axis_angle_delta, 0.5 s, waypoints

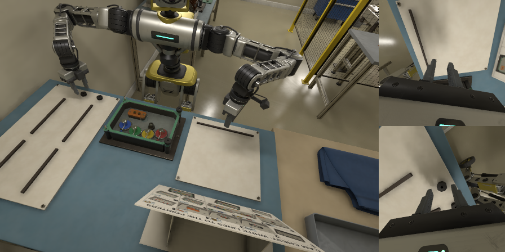R 252 -376 43, 0 0 -100, -94 35 0, 45. L 373 323 154, 0 0 -100, 91 -43 0, 28. Base. Camera 873 196 692, -63 -3 -77, -17 98 11

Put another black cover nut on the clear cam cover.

right position: 0.0 0.0 -2.7; rotation: 0.00 0.01 -1.00 2.1; gripper: 4.0
left position: 0.0 0.0 0.0
base: 0.0 0.0 0.0
